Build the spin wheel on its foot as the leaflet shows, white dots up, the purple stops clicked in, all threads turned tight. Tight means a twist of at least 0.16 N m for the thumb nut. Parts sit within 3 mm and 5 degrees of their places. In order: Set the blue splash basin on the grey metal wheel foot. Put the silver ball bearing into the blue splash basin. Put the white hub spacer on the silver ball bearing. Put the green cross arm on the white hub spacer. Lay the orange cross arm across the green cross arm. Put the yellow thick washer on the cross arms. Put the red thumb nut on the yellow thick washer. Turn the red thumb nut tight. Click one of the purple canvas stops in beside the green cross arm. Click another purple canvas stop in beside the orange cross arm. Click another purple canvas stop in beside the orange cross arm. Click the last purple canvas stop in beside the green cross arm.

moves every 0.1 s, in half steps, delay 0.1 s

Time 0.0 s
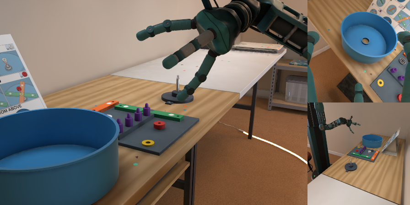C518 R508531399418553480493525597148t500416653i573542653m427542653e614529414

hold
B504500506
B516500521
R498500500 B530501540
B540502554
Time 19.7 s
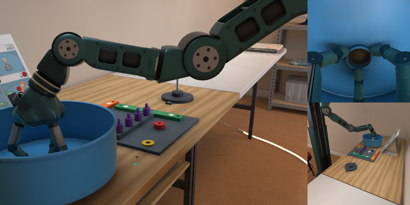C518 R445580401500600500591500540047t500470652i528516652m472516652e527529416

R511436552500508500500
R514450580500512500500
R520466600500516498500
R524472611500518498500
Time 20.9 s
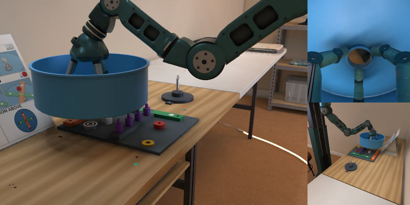C518 R463562462500600501600500504047t500470652i528516652m472516652e535536444

R552488601500522498500
R554490601500524498500
R556490599500524500500
R558490597502524500500
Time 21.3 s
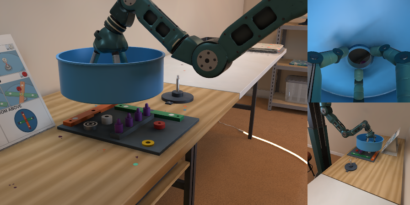C518 R474561483500600500599500487047t500470652i528516652m472516652e541537454

R560490597502524500500
R562490597500524500500
R564492595500524500500
R566494591502524498500
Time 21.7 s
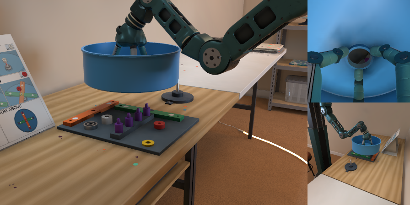C518 R487559504500600500595500470047t500470652i528516652m472516652e547537463

R570496590502524498500
R574496586500524500500
R578496586500526500500
R580498582502526500500
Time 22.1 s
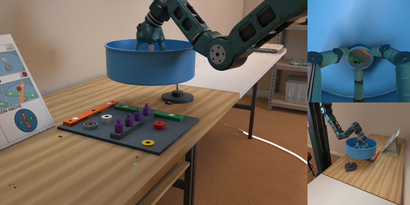C518 R502559522500600500588500453047t500470652i528516652m472516652e554536472

R582500580502526500500
R584502576500524500500
R580508574500524500500
R563538559502518500500
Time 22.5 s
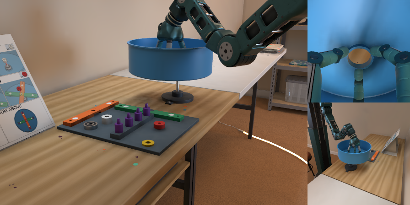C518 R520561539500600500578500437047t500470652i528516652m472516652e563536479

R541566537502512498500
R520572516500506498500
R506556504
R500530498
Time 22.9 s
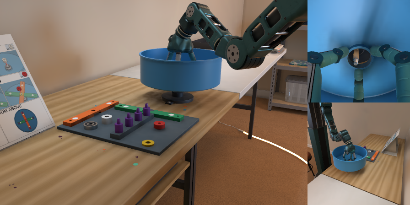C518 R525574544501600500574499433047t500470652i528516652m472516652e567539478

hold
hold
hold
hold
hold
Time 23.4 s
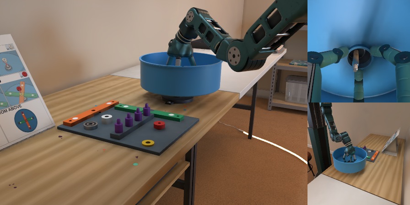C518 R525576544501600500574500433047t500470652i528516652m472516652e567539477

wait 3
R498498498
R498502498
R496506498
R498508498
R496508498
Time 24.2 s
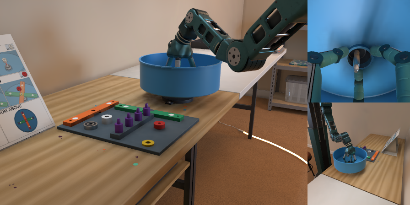C518 R524577544501600500574500433047t500470652i528516652m472516652e567540476

R498508498
R496508498
R498508498
R496508498
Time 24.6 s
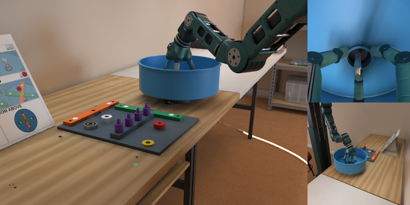C518 R524579543501600500574500433047t500470652i528516652m472516652e567540476

R496508498
R498508498
R500508500
R500508500
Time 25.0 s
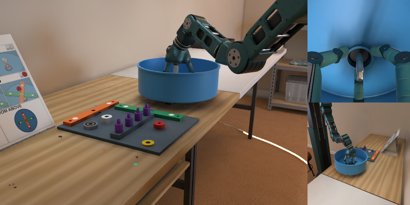C518 R523582543501600500574500433047t500470652i528516652m472516652e567541475

R500508500
R500508498
R502510498
R502510500
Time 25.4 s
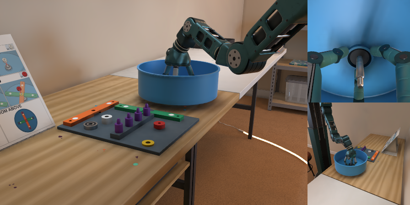C518 R523584543501600500574500433047t500470652i528516652m472516652e567541475

R500508500
R500502500
hold
Ri485492494m514491495
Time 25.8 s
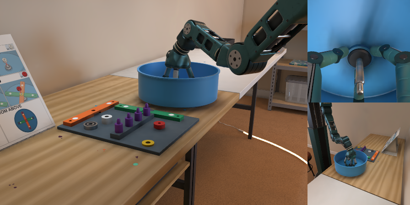C518 R523586544500600500574500433047t500470652i528516652m472516652e567541475

hold
R500498500
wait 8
R500500500t500506498i493496498m507495498
R500502500t500499500i499500500m501500500
Ri501500500m499500500
Rt500499500i501501500m499501500
Rt500498500i502501500m498501500
Rt500497500i502501500m498501500
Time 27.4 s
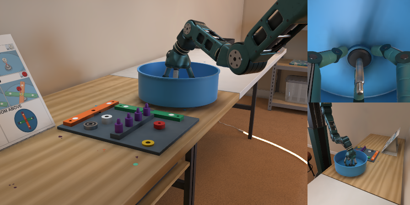C518 R523586544500600500574500433051t500468653i530517652m470517652e567541475

Rt500492500i505503500m494503500
R500502498t500491500i503502500m493504500
Rt500492499m493504500
Rt500497500m495503501
